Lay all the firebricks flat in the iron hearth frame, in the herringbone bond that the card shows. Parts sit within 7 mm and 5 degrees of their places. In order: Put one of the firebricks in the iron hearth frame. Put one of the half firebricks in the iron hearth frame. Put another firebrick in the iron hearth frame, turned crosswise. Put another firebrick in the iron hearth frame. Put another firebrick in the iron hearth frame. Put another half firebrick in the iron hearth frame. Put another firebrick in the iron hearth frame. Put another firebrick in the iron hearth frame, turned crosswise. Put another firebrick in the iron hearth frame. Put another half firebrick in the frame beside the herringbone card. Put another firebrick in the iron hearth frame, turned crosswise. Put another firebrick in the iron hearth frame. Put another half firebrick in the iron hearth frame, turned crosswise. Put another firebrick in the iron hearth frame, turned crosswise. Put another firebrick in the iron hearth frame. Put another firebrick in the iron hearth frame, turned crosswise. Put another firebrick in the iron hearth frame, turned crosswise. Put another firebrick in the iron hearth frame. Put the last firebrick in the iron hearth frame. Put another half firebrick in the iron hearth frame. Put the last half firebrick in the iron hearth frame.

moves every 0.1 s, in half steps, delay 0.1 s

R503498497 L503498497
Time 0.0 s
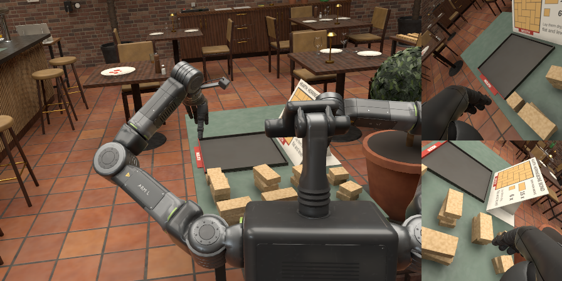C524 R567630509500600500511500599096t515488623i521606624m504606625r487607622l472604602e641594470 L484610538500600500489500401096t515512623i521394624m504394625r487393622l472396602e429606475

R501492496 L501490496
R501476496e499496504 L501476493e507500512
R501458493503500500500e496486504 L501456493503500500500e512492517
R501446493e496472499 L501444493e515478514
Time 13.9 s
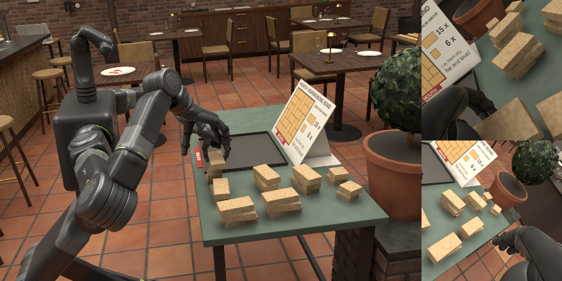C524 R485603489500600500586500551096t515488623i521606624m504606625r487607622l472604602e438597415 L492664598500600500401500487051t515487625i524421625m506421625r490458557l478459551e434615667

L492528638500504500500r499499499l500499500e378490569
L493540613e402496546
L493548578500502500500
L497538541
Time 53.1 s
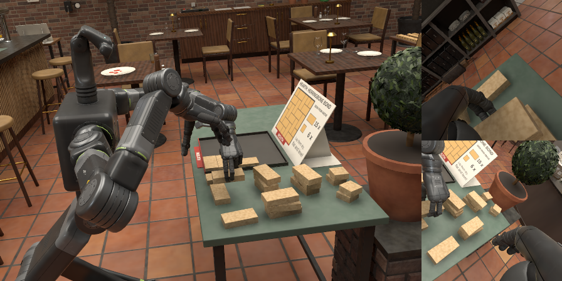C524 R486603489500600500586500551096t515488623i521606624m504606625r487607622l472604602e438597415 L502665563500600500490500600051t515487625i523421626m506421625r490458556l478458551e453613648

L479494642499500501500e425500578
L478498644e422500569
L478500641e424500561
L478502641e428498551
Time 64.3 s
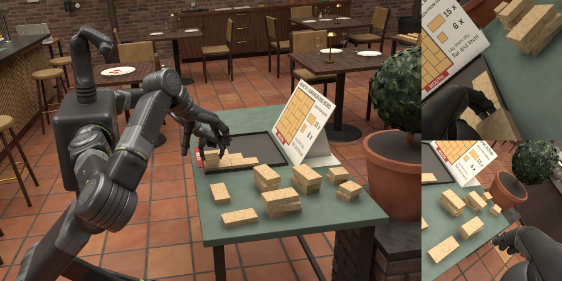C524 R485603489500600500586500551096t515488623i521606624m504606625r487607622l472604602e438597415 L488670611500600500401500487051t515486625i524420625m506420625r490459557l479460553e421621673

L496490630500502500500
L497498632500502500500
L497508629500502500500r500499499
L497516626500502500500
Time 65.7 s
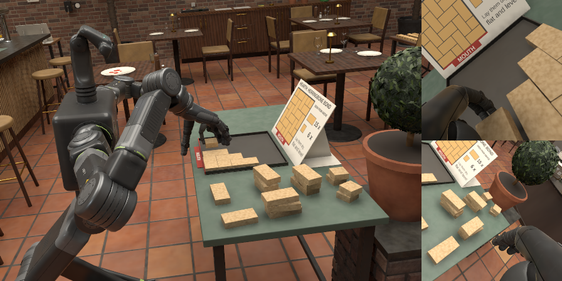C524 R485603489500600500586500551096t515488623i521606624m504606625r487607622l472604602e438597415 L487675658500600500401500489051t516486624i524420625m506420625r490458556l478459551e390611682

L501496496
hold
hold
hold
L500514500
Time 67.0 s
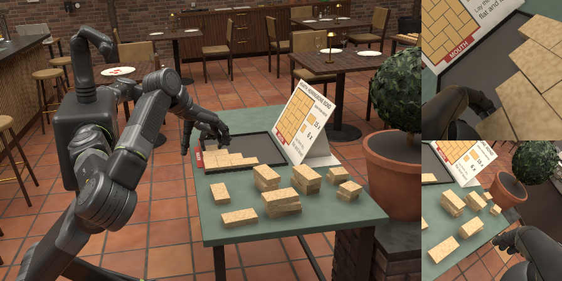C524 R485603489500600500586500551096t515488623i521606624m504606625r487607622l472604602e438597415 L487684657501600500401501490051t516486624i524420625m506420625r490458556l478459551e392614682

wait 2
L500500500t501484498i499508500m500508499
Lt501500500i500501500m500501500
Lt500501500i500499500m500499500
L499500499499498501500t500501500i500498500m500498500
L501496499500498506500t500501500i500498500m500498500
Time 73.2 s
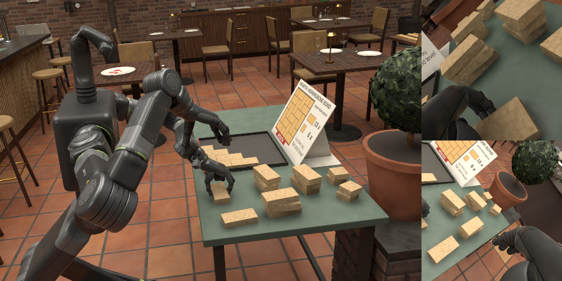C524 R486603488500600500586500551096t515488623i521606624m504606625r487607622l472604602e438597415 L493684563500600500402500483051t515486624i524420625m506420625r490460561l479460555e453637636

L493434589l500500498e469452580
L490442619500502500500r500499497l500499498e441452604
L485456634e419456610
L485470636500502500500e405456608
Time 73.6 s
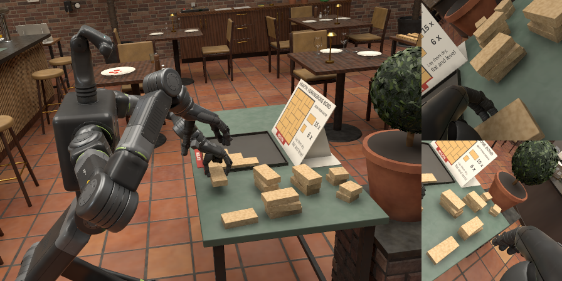C524 R485603489500600500586500552096t515488623i521606624m504606625r487607622l472604602e438597415 L492672584500600500401500484017t516465621i523433623m506432622r490459558l479459553e442627656

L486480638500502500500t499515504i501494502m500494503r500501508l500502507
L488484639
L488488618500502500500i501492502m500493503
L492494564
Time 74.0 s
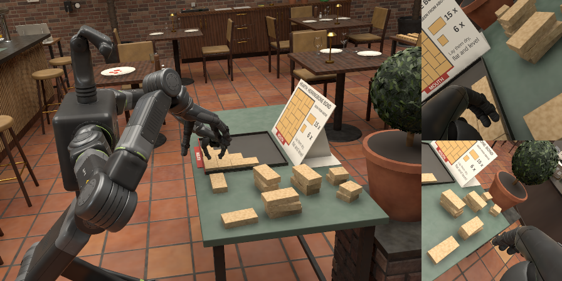C524 R485603489500600500586500551096t515488623i521606624m504606625r487607622l472604602e438597415 L489668611501600499401500485035t515477624i524428625m506427625r491460565l478461559e421620674

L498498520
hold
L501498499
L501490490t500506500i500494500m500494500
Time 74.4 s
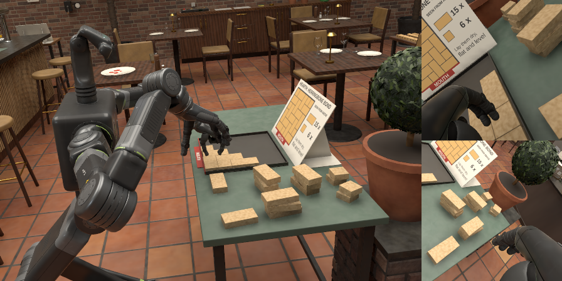C524 R485603488500600500586500551096t515488623i521606624m504606625r487607622l472604602e438597415 L489668613501600499401500485038t515479625i524427625m506427625r491460566l478461560e418619675

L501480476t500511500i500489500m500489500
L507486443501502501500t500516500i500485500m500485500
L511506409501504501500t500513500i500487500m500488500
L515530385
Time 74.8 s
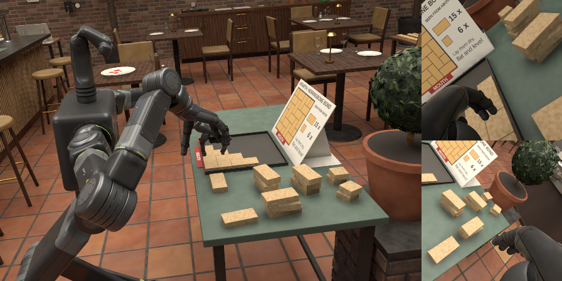C524 R485603489500600500586500551096t515488623i521606624m504606625r487607622l472604602e438597415 L490667603500600500401500486068t515494625i524412626m506412625r491460566l478461560e428622670

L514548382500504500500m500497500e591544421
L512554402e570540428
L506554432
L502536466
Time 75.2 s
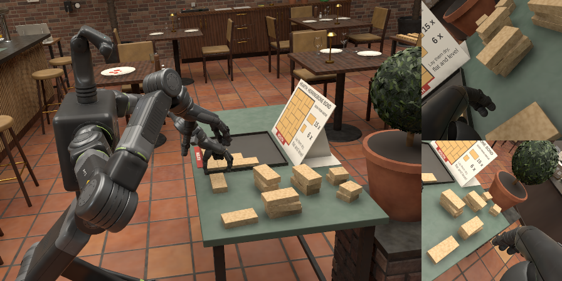C524 R486603488500600500586500551096t515488623i521606624m504606625r487607622l472604602e438597415 L493677583500600500401500488074t515498625i524408626m506409625r491460566l478461560e442630656

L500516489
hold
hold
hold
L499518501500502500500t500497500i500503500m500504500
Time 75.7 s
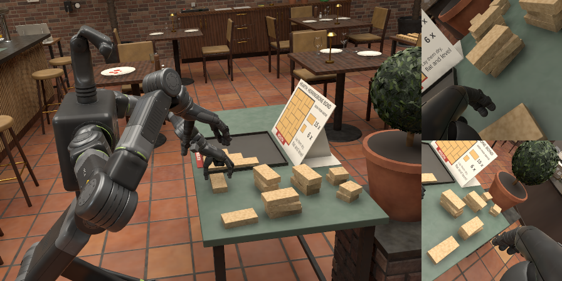C524 R485603488500600500586500551096t515488623i521606624m504606625r487607622l472604602e438597415 L493679581500600500401500488074t515498625i524408626m506409625r491460566l478461560e443631654

L497536503t500491500i500509500m500510500
L497536503t500489500i500511500m500512500
L497520503499500499500t500489500i500511500m500512500
Lt500490500i500510500m500501500
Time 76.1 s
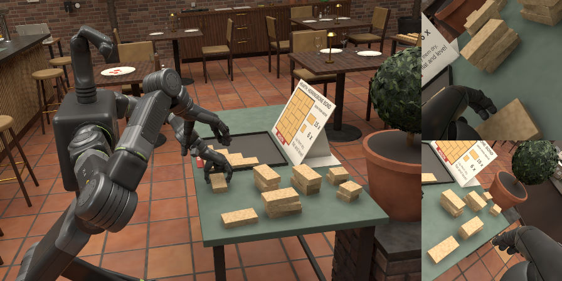C524 R485603488500600500586500551096t515488623i521606624m504606625r487607622l472604602e438597415 L493684582500600500401500489058t515490625i524417626m506418625r491460566l478461560e441634654

Lt501496500i499501500m500502500
Lt501484498i499506499m500508498r500499498l501499498
Lt502474495i498512498m500514496r500500497
Lt502472494i499514498m499515496l501499497
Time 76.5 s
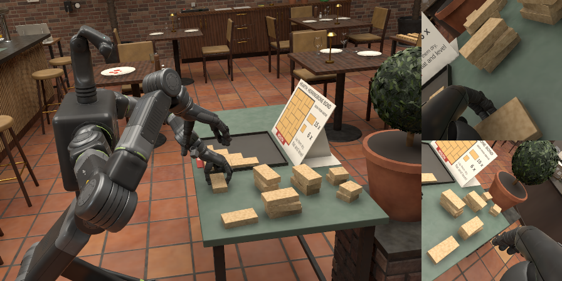C524 R485603488500600500586500551096t515488623i521606624m504606625r487607622l472604602e438597415 L493685582501600500401501489052t515486625i524420625m507420625r491459564l479461558e441635654

Lt502470493i499517497m499518495r499500497
L499496501l500500498
L499482507r500500497l500500498
L499460516l500500498
L497440541m500517496r500499497l500499498e484458534
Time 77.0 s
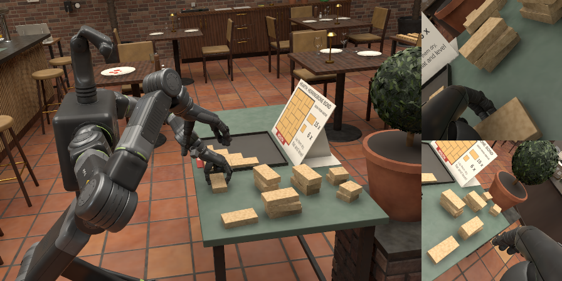C524 R486603488500600500586500551096t515488623i521606624m504606625r487607622l472604602e438597415 L492684582500600500401500489051t515486625i524421625m506421625r490460561l479460555e441634654

L493428575
L489434608t502469493r500499498l500499498
L487448625
L488464633r500499498l500499498
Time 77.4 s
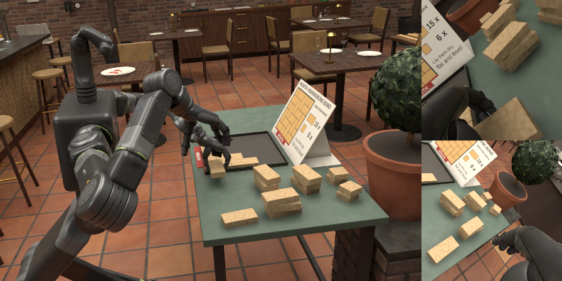C524 R486603488500600500586500551096t515488623i521606624m504606625r487607622l472604602e438597415 L491671598501600500401501489051t515487625i524421625m507421625r490459558l478459553e428623669

L488474633e390452562
L489482635
L489486635
L488492636500502500500
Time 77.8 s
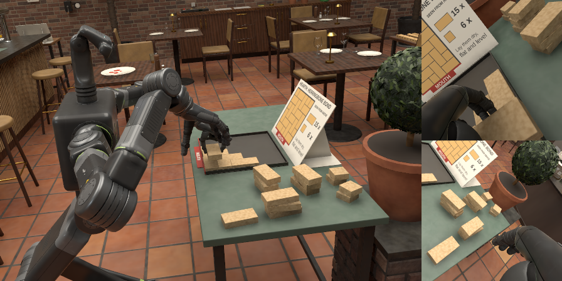C524 R485603489500600500586500551096t515488623i521606624m504606625r487607622l472604602e438597415 L489667624500600500401500489051t515487625i524421625m507421625r490458556l478458551e407615680

L488498639
L488502636
L489506635
L489514629
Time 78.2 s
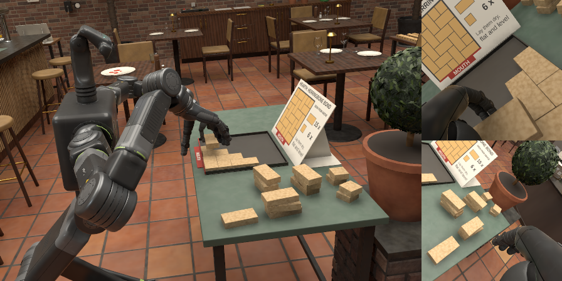C524 R485603489500600500586500551096t515488623i521606624m504606625r487607622l472604602e438597415 L487667652500600499401500490051t515487625i524421625m507421625r490458556l478458551e390610682

L490520628
L490528611
L493532581
L496526545
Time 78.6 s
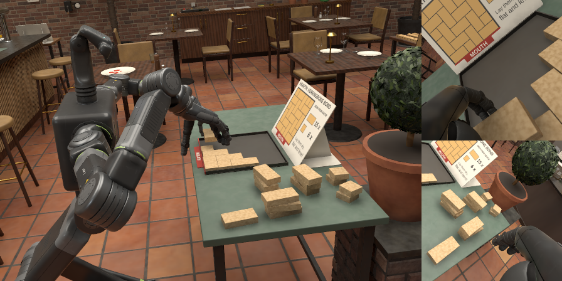C524 R485603489500600500586500551096t515488623i521606624m504606625r487607622l472604602e438597415 L485672675500600499401500490051t515487625i524421625m507421625r490458556l478458551e385609683

L499512518
hold
hold
hold
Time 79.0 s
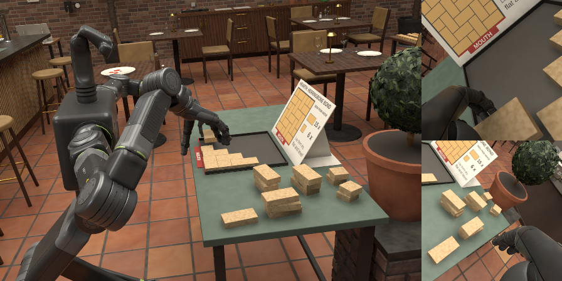C524 R485603489500600500586500551096t515488623i521606624m504606625r487607622l472604602e438597415 L485675679501600499401500490051t515487625i524421625m507421625r490458556l478458551e385609683

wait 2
L500496497
L501496496
L501496496
hold
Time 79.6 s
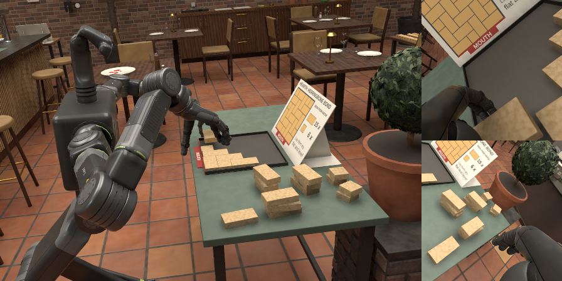C524 R485603489500600500586500551096t515488623i521606624m504606625r487607622l472604602e438597415 L485675679500600500401500490051t515487625i524421625m507421625r490458556l478458551e385609683

hold
L499510499t503469493i498515498r499499500
L497524497
L497532497
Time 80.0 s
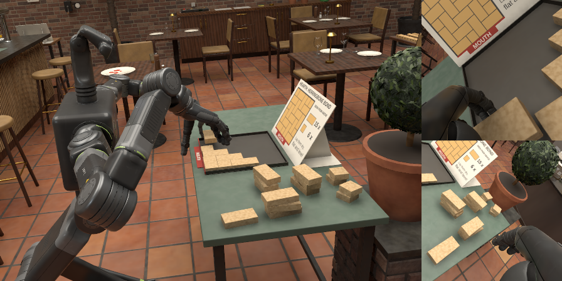C524 R485603489500600500586500551096t515488623i521606624m504606625r487607622l472604602e438597415 L485678679500600500401500490051t515487625i524421625m507421625r490457556l478458551e385610682

L501526496
L501520496
L500514497
L500506500
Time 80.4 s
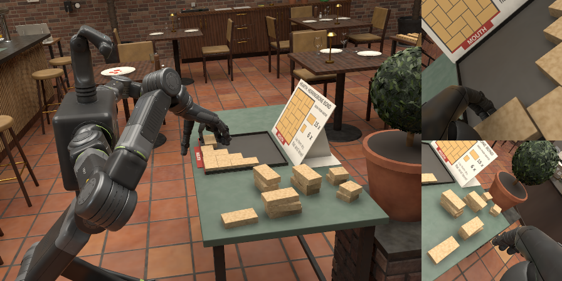C524 R485603489500600500586500551096t515488623i521606624m504606625r487607622l472604602e438597415 L485683678500600500401500490051t515487625i524421625m507421625r490457556l478458551e386611682

L500502500
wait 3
L500500500t501484498i500508499m499509498
Lt501500500i500501500m500501500
Lt500501500i500499500m500499500
Lt500501500i500498500m500498500
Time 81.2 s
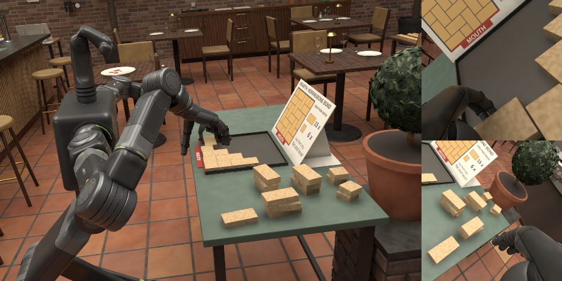C524 R485603489500600500586500551096t515488623i521606624m504606625r487607622l472604602e438597415 L485684678501600500401501490054t516489625i524420625m506420626r490457556l478458551e387611682

L500496500500500506500t500501500i500498500m500498500
L500492500500500508500t500502500i500497500m500497500
L501490499499500510500t500505500i500494500m500494500r500501502l501502502
L499492499499500510500t500504500i500496500m500496500r500502506l500501502
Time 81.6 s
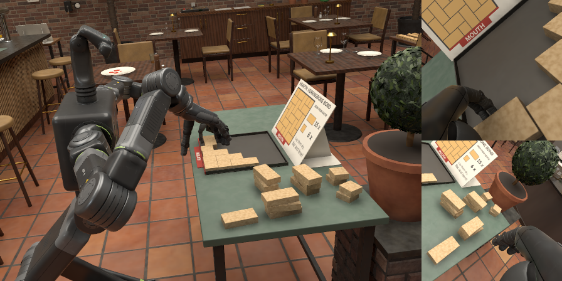C524 R485603489500600500586500551096t515488623i521606624m504606625r487607622l472604602e438597415 L485683678496600499401496490061t516491625i524416625m506416626r490458557l478459552e388611682

L491494497499500507500t500502500i500499500m500498500r500500505l501502505
L480496498t499500500r500501503l500500504
L473498497r500500502l500501502
L472500495t500499500r500500502l500500502
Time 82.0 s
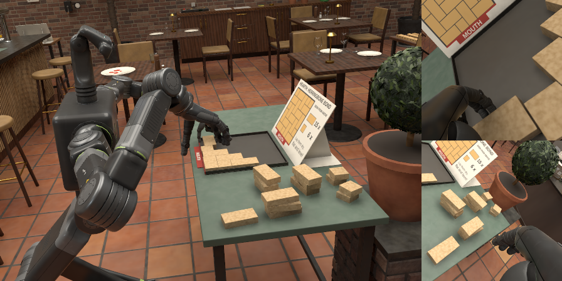C524 R485603489500600500586500551096t515488623i521606624m504606625r487607622l472604602e438597415 L482682678493600499401493490065t515493625i524413625m506413626r490459562l478460556e386610682

L476498497r500500502
L483498498m500501500r500500502l501500502
Lr500500502
Lm500502499l501500501
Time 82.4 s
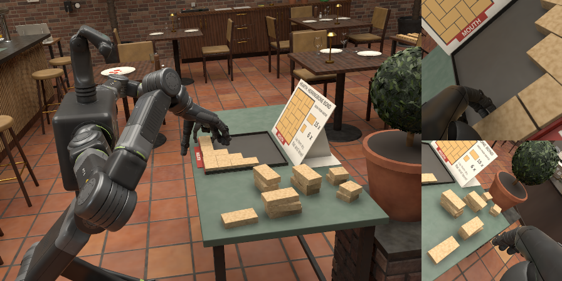C524 R485603489500600500586500551096t515488623i521606624m504606625r487607622l472604602e438597415 L478682678493600499401493490065t515493625i524413625m507413626r490459565l479461558e383609682

L499500499i499502500r500501501l500500501
Li499503500
Lr500501501
L500494500t500505500i500497500m499497500
L504486501i500496500m499496500
L511468494i500496500m500496500
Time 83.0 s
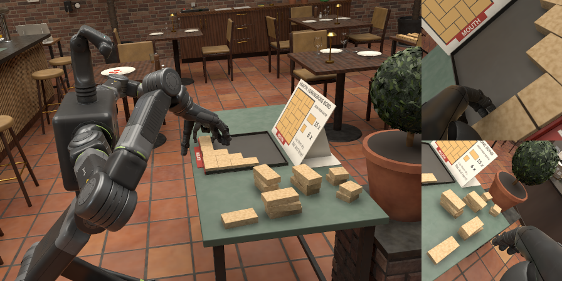C524 R485603489500600500586500551096t515488623i521606624m504606625r487607622l472604602e438597415 L478682678493600499401493490070t515496625i523411625m506411625r490460566l478461559e383609682

L518448478500498500500
L528438452500496497500
L543436425501494496500e534498502
L555444403501494496500
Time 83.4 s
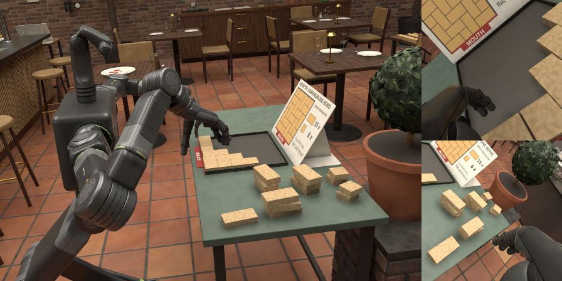C524 R485603489500600500586500551096t515488623i521606624m504606625r487607622l472604602e438597415 L483671669495600499401494487074t515497625i523409625m506408625r490460566l478461559e386609683

L561454393501494496500
L563466389501492496500
L563472386501492496500
L563476386500492494500
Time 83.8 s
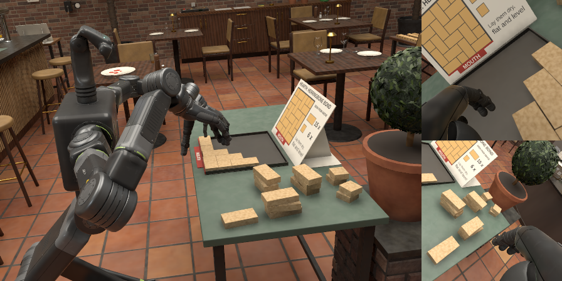C524 R485603489500600500586500551096t515488623i521606624m504606625r487607622l472604602e438597415 L496663648497600500402497482074t515497625i523409625m506408625r490460566l478461559e403612681

L563480386500492494500
L564484385501492496500e615514457
L565486386501492499500e620506445
L564488385500492500500
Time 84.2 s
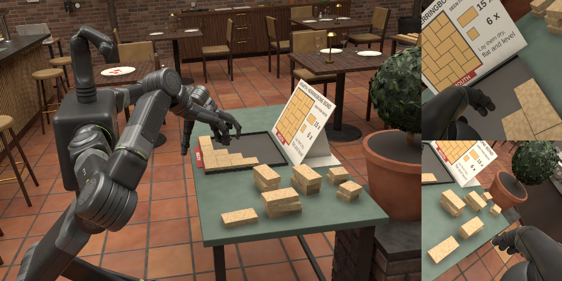C524 R485603489500600500586500551096t515488623i521606624m504606625r487607622l472604602e438597415 L508660625500600500403500477074t515497625i523409625m506408625r490460566l478461559e425615673

L564492385500492500500
L563494386500492500500
L563498386500492500500
L563502389500492500500e589500402
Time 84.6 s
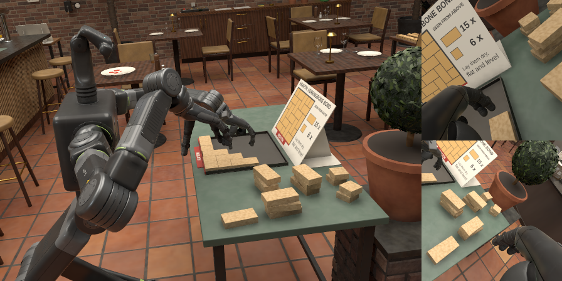C524 R486603489500600500586500551096t515488623i521606624m504606625r487607622l472604602e438597415 L521659602499600500404499471074t515497625i523409625m506408625r490460566l478461559e446617656

L563504386500492497500
L561508388500492497500
L560516389500492497500
L551524408500494500500
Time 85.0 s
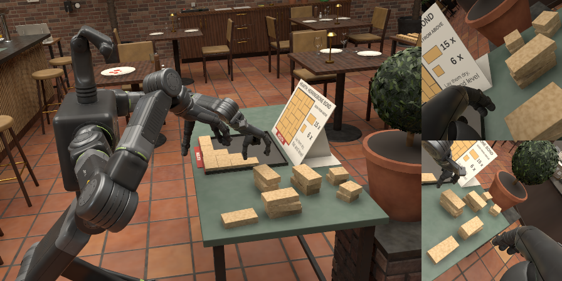C524 R486603488500600500586500551096t515488623i521606624m504606625r487607622l472604602e438597415 L534661579500600500406500466074t515497625i523409625m506408625r490460566l478461559e461618633

L535530437500496500500
L517526467
L505512489500498497500
L500502500
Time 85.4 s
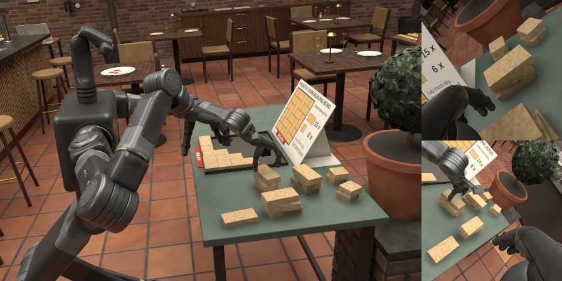C524 R486603488500600500586500551096t515488623i521606624m504606625r487607622l472604602e439597415 L539666570500600500407500464074t515497625i523409625m506408625r490460566l478461559e464620622

Le500494500
hold
hold
L497518503t500499500i500503500m500503500
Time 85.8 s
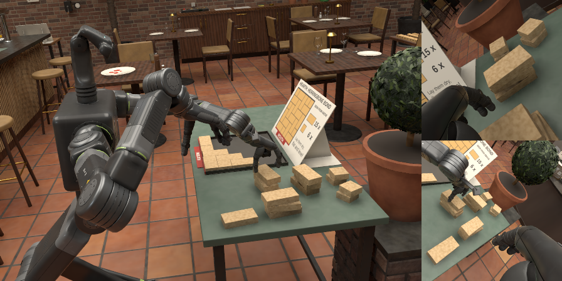C524 R486603488500600500586500551096t515488623i521606624m504606625r487607622l472604602e438597415 L539666570500600500407500464074t515497625i523409625m506408625r490460566l478461559e464619622

L496534507t500493500i500509500m500509500
L496536507t500490500i500512500m500512500
L499518504499500499500t500490500i500512500m500512500
Lt500490500i500506500m500510500
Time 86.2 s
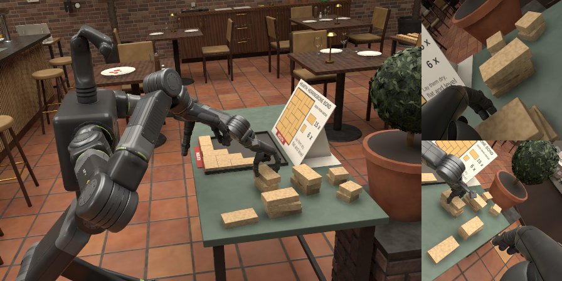C524 R486603489500600500586500551096t515488623i521606624m504606625r487607622l472604602e438597415 L539672571500600500407500464055t515489625i523420625m506420625r490460566l478461559e464622623

L497500500t500501500i501500500m500499500
Lt501489499i500504500m500503499r500500498l501500499
Lt502478496i499511498m500509497r500500497l501500497
Lt502470494i498515497m500515496
L497498500t502472495i499515498r500500497l501500497
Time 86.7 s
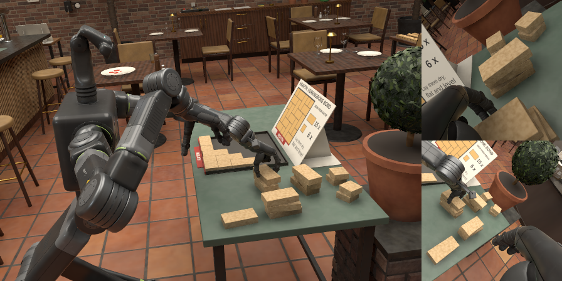C524 R486603488500600500586500551096t515488623i521606624m504606625r487607622l472604602e438597415 L539672571500600500407500464052t515487624i524420625m506420625r490460564l479460557e464622623

L497494500t502470493i499518497m499517496r500500497
L495484509500496500500l500500498
L490468526500492500500r500500497l500500498
L481454556500482500500
